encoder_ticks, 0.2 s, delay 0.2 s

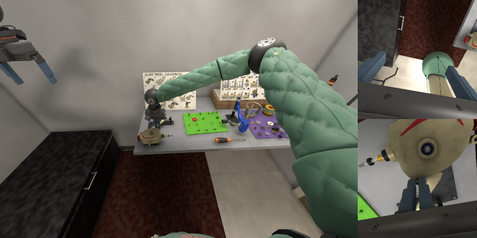R joints 102 15 -117 102 -83 64 89, 691 92 884, 0 0 -100, 13 99 0, 7. L joints 127 76 -106 113 106 -105 38, 603 499 1233, 0 0 -100, 0 -100 0, 110. Torso joints 657. Base. Head -4 41. Camera 129 -2 1426, 75 -5 -66, -7 -100 0
3206,2223,716,3203,1106,2780,3066,7,3497,2914,840,3332,3256,848,2476,110,657,0,0,2048,2002,2520

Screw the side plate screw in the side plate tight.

3229,2212,689,3203,1130,2755,3650,0,3497,2914,840,3332,3256,848,2476,110,657,0,0,2048,2003,2520
